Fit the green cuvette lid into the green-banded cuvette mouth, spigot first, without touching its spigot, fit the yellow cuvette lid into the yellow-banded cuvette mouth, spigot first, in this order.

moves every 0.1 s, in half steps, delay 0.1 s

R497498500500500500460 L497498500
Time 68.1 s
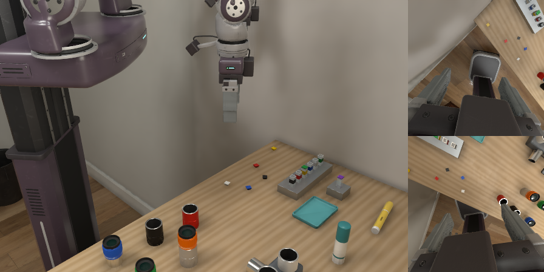C528 R517589455500600500486500401094e485470452 L528576528499600500486500401094e490461534

R504500501501496499460 L492498503
R514502506501492496460 L485498507
R533504510501484493467 L469500514
R551506517503474491500 L454498524
R568508522504464487500 L445498530
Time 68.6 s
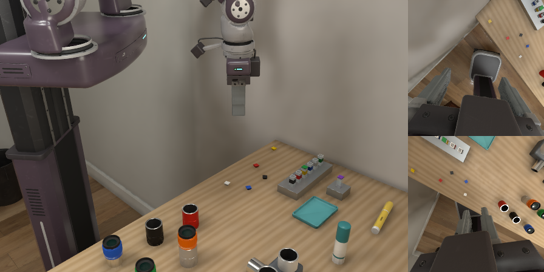C528 R523590456503600502496502400021e486471452 L523576530499600500486500401094e488460535

R584510526506458483500 L441498529
R588512528507456482500 L446498526
R591512528505454480500 L456498522
R589510526505454480500 L468500516
R586510526507454482500 L479500510
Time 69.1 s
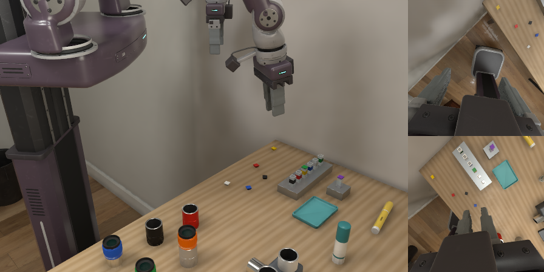C528 R546594464515598510536504407021e494481454 L510575537500600500486500401094e481456539

R581510523506458483500 L489498506
R572510521504464484500
R558506518506470486500
R545504514506476489500
R533502510503482491500
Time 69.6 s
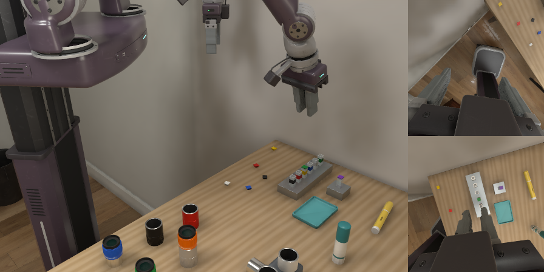C528 R566597470522595521566502425021e502493453 L508576538499600500486500401094e479455540

R520500505501488493500
R509500503
hold
hold
hold
hold
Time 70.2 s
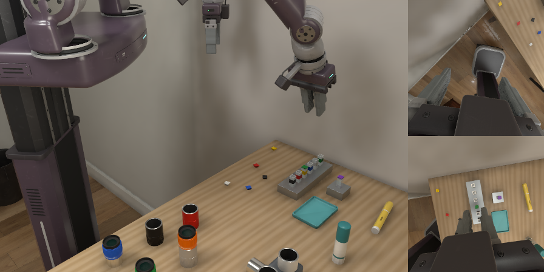C528 R570597471524594524571500430021e503497453 L508576538499600500486500401094e479455540

L496498499
R497496500
R496496499 L496498499
hold
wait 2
R499502499 L497502500
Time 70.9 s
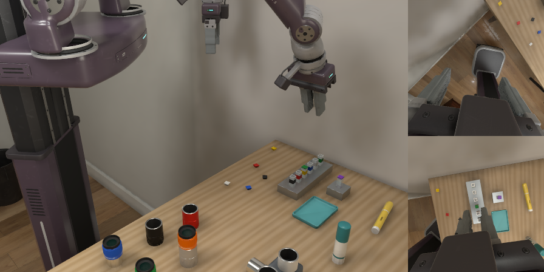C528 R570597471524594524571500430021e503497453 L508575538499600500486500401094e479455540

R499512499e501516499 L497512500e503514500
R497526500e501530499 L499526499e500530500
R497540500e501542499 L499538499e503540500
R499548501e503550500 L497548500e511546500
R499544499e503548500 L497546500e508544500
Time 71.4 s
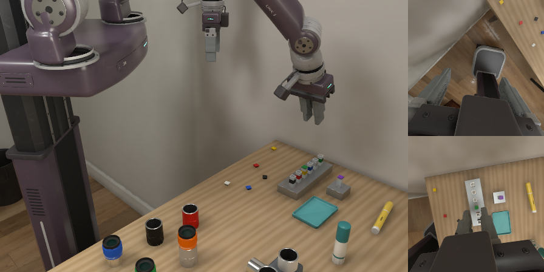C528 R570606471524594524571500430021e504506453 L508584538499600500486500401094e481463540

R499538499e501542499 L497540500e500542500
R497538500e501542499 L497540500e500542500
R497538500e501544499 L497538500e501542499
R497538500e501542499 L499538499e500540500
R499540499e501544499 L499540499e501542499
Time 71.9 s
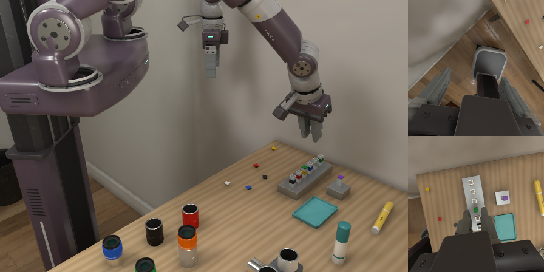C528 R570616471524594524571500430021e504515453 L508595538499600500486500401094e481472540

R499540499e501544499 L499540499e501542499
R497538500e501542499 L497538500e500540500
R497536500e500540500 L497536500e500540500
R497532500e500538500 L497532500e497538500
R499522499e499530499 L499522499e489530500
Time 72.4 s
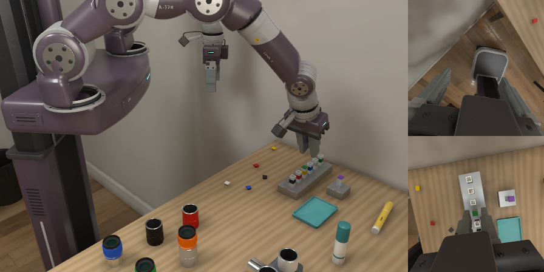C528 R570627471524594524571500430021e504526453 L508606538499600500486500401094e481484540

L499508499
hold
hold
hold
hold
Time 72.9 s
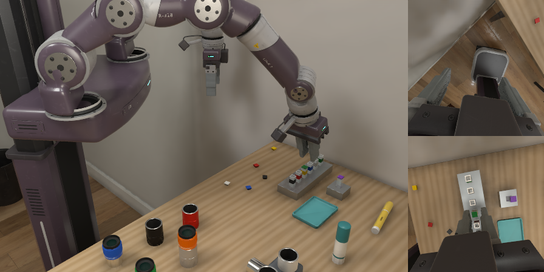C528 R570629471524594524571500430021e503529453 L508608538499600500486500401094e479487540

R497504503
R497510506
R497516509
R499522510
R499524507
